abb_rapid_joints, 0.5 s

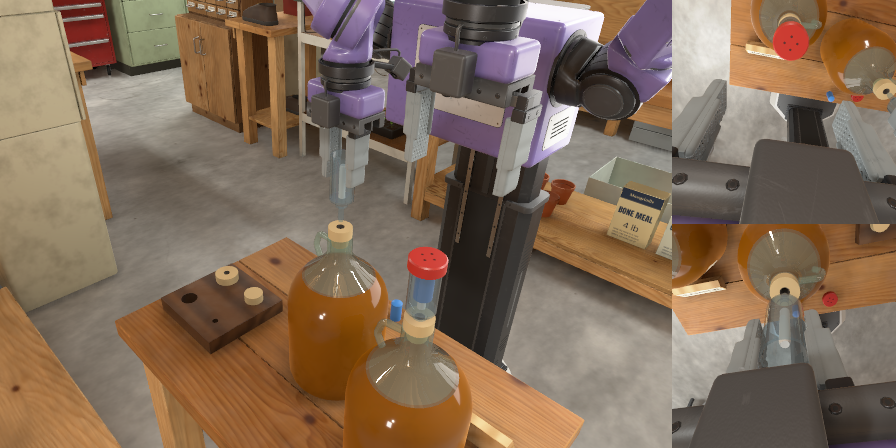R joints 123 4 69 78 97 98 -145, 483 51 382, 0 0 -100, 0 -100 0, 35. L joints 152 28 31 83 -5 -102 55, 530 253 479, 0 0 -100, 0 -100 0, 94. Torso joints 760. Base. Camera 952 490 692, -62 -59 -52, -70 71 2
T_ROB_R: MoveAbsJ [123.0,4.3,68.5,78.4,96.8,97.5,-144.9], vmax, fine, tool0;
T_ROB_R: g_MoveTo 35.3;
T_ROB_L: MoveAbsJ [152.2,28.2,30.9,83.4,-5.3,-101.9,55.1], vmax, fine, tool0;
T_ROB_L: g_MoveTo 94.0;
Set_torso [759.9];
Set_base [0.0,0.0,0.0];

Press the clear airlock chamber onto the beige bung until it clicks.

T_ROB_R: MoveAbsJ [121.8,4.4,68.2,79.2,96.3,95.9,-143.6], vmax, fine, tool0;
T_ROB_R: g_MoveTo 25.3;
Set_base [0.1,0.0,0.0];
